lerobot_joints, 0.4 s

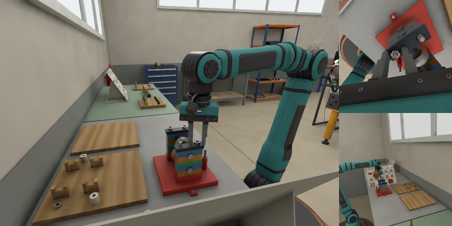R joints -14 -18 111 0 87 127, 461 98 1012, 0 0 -100, 92 -39 0, 28. Base. Camera 666 551 1282, -23 -91 -34, -97 25 -1
{"j1.pos": -13.7, "j2.pos": -17.8, "j3.pos": 110.8, "j4.pos": 0.0, "j5.pos": 87.1, "j6.pos": 126.9, "grip.pos": 25, "forward.pos": 0.0, "left.pos": 0.0, "turn_left.pos": 0.0}

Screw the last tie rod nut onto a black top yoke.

{"j1.pos": -13.7, "j2.pos": -17.6, "j3.pos": 109.2, "j4.pos": 0.0, "j5.pos": 88.5, "j6.pos": 126.6, "grip.pos": 30, "forward.pos": -0.1, "left.pos": 0.0, "turn_left.pos": 0.0}
